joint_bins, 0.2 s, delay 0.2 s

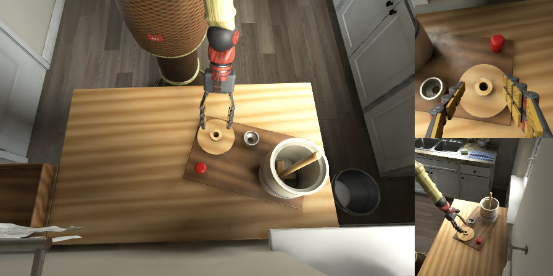R joints -40 7 71 84 -120 23 -27, 519 292 113, 58 5 -81, 8 -100 0, 71. Torso joints 409. Camera 815 314 828, -31 -6 -95, -16 99 -1

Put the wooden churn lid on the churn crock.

128 130 129 126 127 128 129 138 128
